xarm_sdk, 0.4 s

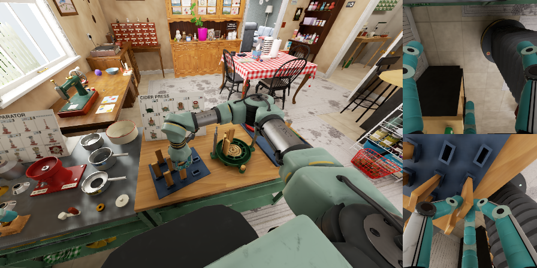R 454 -75 144, 0 0 -100, -99 -11 0, 7, tips 0 -20 147, 6 3 147, -6 3 147. L 294 380 363, 0 0 -100, 35 -93 0, 142, tips 0 82 147, 71 -41 147, -71 -41 147. Base. Head -22 43. Camera 103 -29 669, 68 -27 -69, -37 -93 0
right.set_servo_cartesian([454.4, -75.4, 144.2, -179.8, -0.1, -83.4])
right.set_gripper_position(42)
right.move_thumb(0.0, -20.1, 147.2)
right.move_index(6.4, 3.3, 146.9)
right.move_middle(-6.4, 3.4, 146.8)
left.set_servo_cartesian([293.5, 379.7, 362.9, -179.8, 0.1, 20.8])
left.set_gripper_position(850)
left.move_thumb(0.0, 82.0, 146.6)
left.move_index(71.1, -41.0, 146.5)
left.move_middle(-71.1, -41.0, 146.5)
base.move(0.0, 0.0, 0.0)
head.move(-21.6, 43.2)

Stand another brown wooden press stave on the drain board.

right.set_servo_cartesian([455.4, -121.9, 218.6, -179.9, -0.2, -93.4])
right.set_gripper_position(0)
right.move_thumb(0.0, -10.2, 143.2)
right.move_index(-1.0, -3.2, 142.1)
right.move_middle(0.2, -2.9, 142.1)
left.set_servo_cartesian([293.3, 379.7, 363.0, -179.9, 0.1, 20.8])
